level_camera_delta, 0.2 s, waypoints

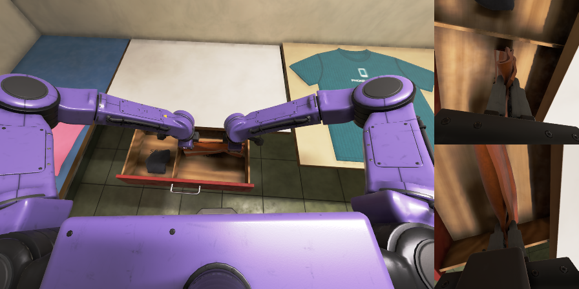R 69 684 329, 1 99 17, 7 -17 98, 10. L -115 684 341, 1 99 17, 7 -17 98, 11. Base. Camera 1461, 0 90 44, 100 0 0

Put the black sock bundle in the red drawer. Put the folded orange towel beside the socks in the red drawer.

R498548464500500500495 L497548464500500500495 B500500500
